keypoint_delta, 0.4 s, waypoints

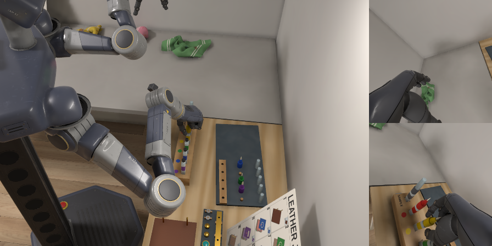R 15 928 865, 0 100 0, 84 0 54, 10, tips 8 29 124, 22 64 125, 7 44 70, -10 41 62, -22 40 56. L -125 660 1224, 0 100 0, -91 0 -40, 96, tips 15 12 123, 21 -106 124, 4 -106 125, -13 -107 122, -28 -104 102. Base. Camera 1041, 0 72 69, 100 0 0

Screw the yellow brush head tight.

R500500500509500505492500495t501516499i502484497m500500502r500500501l501500502 L500500500500500500500500500 B500500500
